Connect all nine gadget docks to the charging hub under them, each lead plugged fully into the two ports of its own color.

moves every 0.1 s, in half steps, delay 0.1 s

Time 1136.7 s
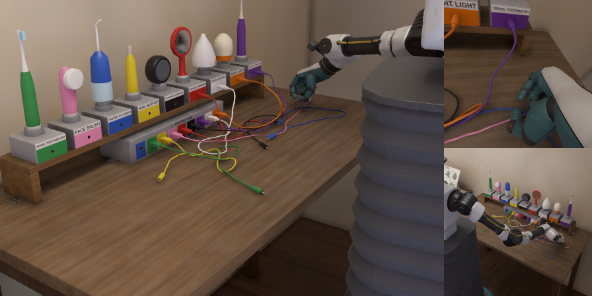C522 R558622653463591483458500591006t518532607i518562608m506543574r490540566l479539559e623556569

hold
hold
hold
R500496496
R501496494
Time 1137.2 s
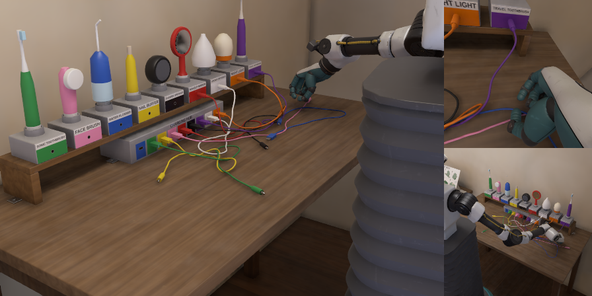C522 R558622653463591483459500591006t518532607i518562608m506543574r490540566l479539559e623556569

hold
R500494496
hold
hold
R484508491
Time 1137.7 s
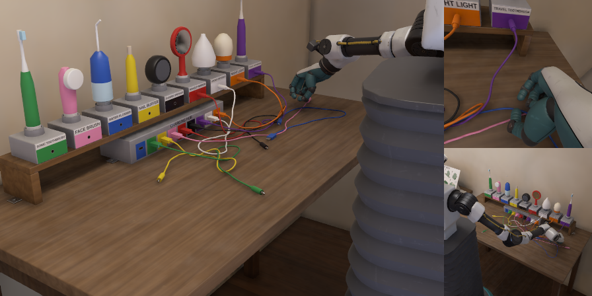C522 R558622652463591483459500591006t518532607i518562608m506543574r490540566l479539559e624556569

R470522484501498498500
R467530482
R474528485
R486526492
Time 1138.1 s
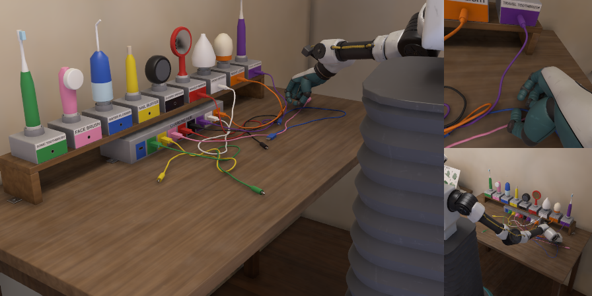C522 R554626650463591483458500591006t518532607i518562608m506543574r490540566l479539559e618558568

R496522495
R502510497
hold
hold
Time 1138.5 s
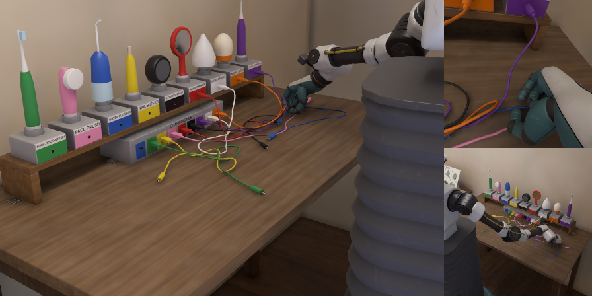C522 R552631650463591483458500591005t518532606i518562608m506543574r490540566l479539559e612558567

Rt500505500i501495500
R500498496
Ri500495500
Ri500495500
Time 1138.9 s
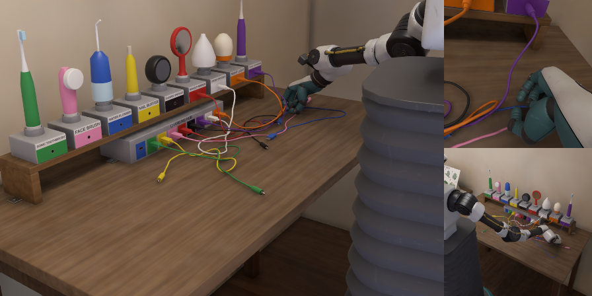C522 R552631650463592483458500591000t518536606i519558608m506543574r490540566l479539559e612558567

Ri500495500
Rt499496500i500495500
Ri500495500
Ri501495499
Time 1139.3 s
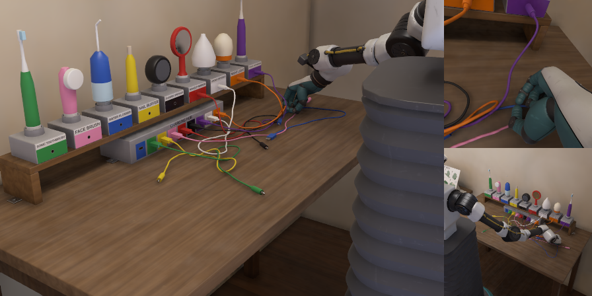C522 R552631650463592483458500591000t518537606i519554608m506543574r490540566l479539559e612558567

Ri501495499
Rt500502499i500498498
Rt501509496i502493495m500500498r500500498l500501498
Rt501515493i502489491m500500497r500500497l501500497
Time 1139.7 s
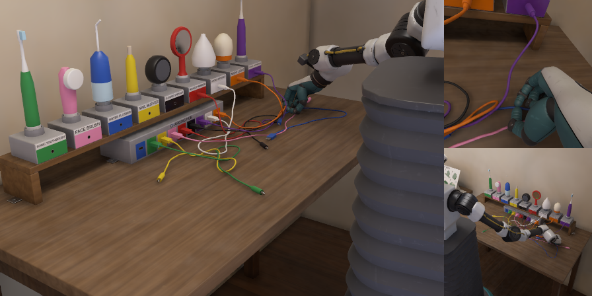C522 R552631650464592483458500591000t518534606i520549607m506543574r490540566l479539559e612558567

Rt501516493i503487491m500500497
Ri503487491m500500497r500500497l501501497
Rt502515492m500500497r500500497l501500497
Rt502515492i503486490m500500497
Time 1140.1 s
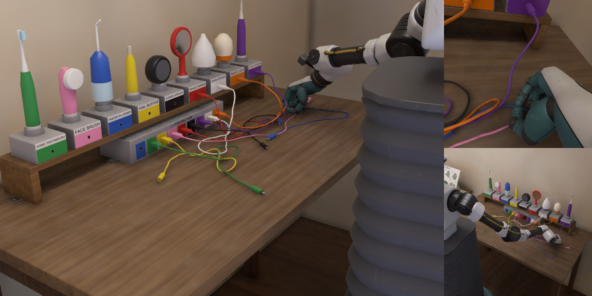C522 R552631650463592483458500591000t518537606i520549607m506543571r490540563l479539556e612558567

Ri503486489m500500497r500500497l500500498
R502494497m500500497l500500498
R503486499m500500497r500501497
R508478502m500500497l500501498
